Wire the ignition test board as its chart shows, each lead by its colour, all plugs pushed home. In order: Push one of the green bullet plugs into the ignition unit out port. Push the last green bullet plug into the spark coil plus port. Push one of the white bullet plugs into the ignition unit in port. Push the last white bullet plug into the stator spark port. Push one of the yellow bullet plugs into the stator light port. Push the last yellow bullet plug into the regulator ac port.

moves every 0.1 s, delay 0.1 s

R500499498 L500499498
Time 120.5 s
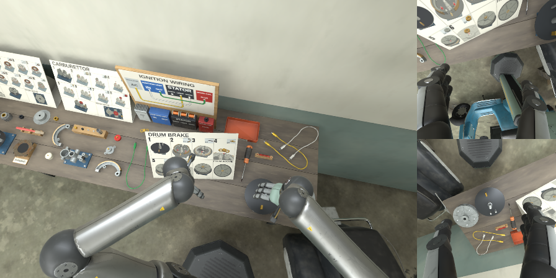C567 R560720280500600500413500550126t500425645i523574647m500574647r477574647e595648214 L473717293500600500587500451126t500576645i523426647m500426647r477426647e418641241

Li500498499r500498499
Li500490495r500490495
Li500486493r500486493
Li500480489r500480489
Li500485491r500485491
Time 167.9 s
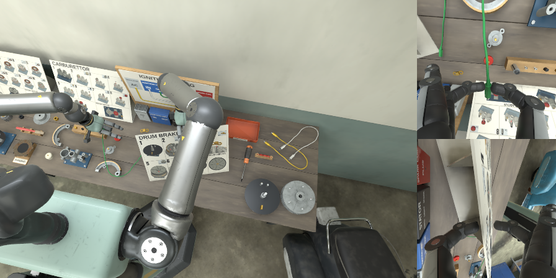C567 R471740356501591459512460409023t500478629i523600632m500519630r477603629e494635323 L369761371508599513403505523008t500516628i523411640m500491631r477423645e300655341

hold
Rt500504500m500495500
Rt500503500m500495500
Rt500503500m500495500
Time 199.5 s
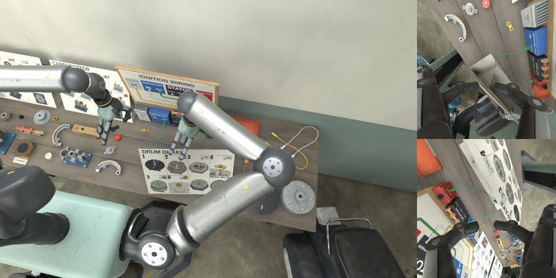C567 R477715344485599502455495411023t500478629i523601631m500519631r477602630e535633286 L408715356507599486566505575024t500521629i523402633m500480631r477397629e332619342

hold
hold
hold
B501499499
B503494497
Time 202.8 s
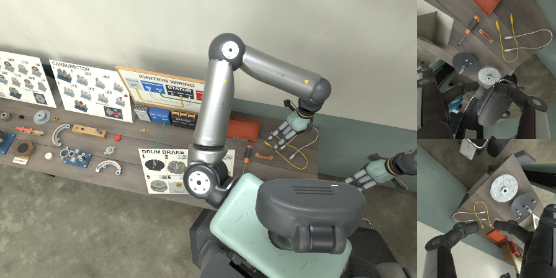C567 R640715303487599508422495438023t500478629i523601631m500519631r477602630e669633227 L582715343501599484591505540024t500521629i523402633m500480631r477397629e508619362

hold
R500507503500493500500 L504509503500508500500
R498514507500485500500 L507520507500516500500
R498522513500476500500 L511531513500525500500
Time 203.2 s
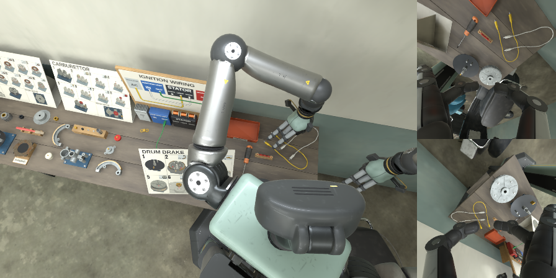C567 R640717304486599507427495432023t500478629i523601631m500519631r477602630e669633228 L584718343500599484594506533024t500521629i523402633m500480631r477397629e510620362

R498529517500469500500 L513539517500532500500
R497532519500466500500 L515543517500535500500
R497532518501466500500e492506537 L515544517501535500500
R497531517501467500500e490505536 L515543516501535499500e539531496
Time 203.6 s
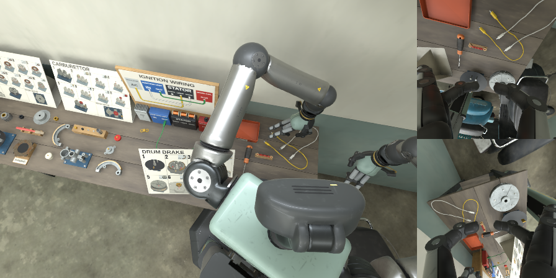C567 R639730312484599500465494407023t500478629i523601631m500519631r477602630e668636240 L590735350491598485599507485024t500521629i523402633m500480631r477397629e525626360

R496531516501466500500 L515543516501536499500e535541499
R496532518501465500500 L514546517501536499500e533546498
R497533519501465499500 L514550518502535500500e532551495
R497532518501466499500 L512554516502529500500e526554495
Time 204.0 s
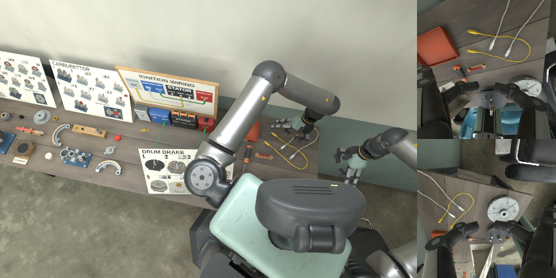C567 R639744319485599492516495401023t500478629i523601631m500519631r477602630e663639256 L597755358485599493577507437024t500521629i523402633m500480631r477397629e541641359

R497531518501467500500e484521535 L509556514501523499500e521556493
R497529517501469500500e484523532 L505556511501516499500e517553491
R497526514501472500500e485521527 L503550508501509500500e514549488
R498519510501479499500e489519520 L501538505e509540489
